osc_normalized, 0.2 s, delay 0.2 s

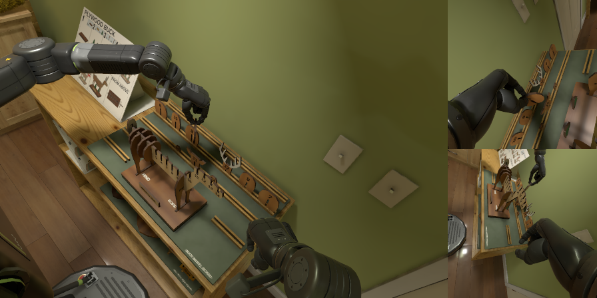R 376 -352 1155, 0 0 -100, 57 82 0, 5, tips 15 33 124, 16 61 126, 6 44 74, -10 40 66, -21 39 60. L 575 31 1109, 1 -3 -100, -77 64 -3, 0, tips 15 -39 124, 16 -56 125, 6 -45 65, -10 -43 57, -21 -41 52. Base. Camera 145 -382 1703, 54 36 -76, 68 -72 14

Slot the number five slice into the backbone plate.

[0.000, 0.000, 0.000, 0.000, 0.000, 0.000, 0.89, 0.000, 0.000, 0.000, 0.000, 0.000, 0.000, 0.000, 0.000, 0.000, 0.000, 0.000, 0.000, 0.000, 0.000, 0.000, -0.152, 0.015, 0.122, -0.005, -0.005, -0.226, 1.00, 0.000, 0.000, 0.000, 0.000, 0.000, 0.000, 0.000, 0.000, 0.000, 0.000, 0.000, 0.000, 0.000, 0.000, 0.000, 0.000, 0.000, 0.000]
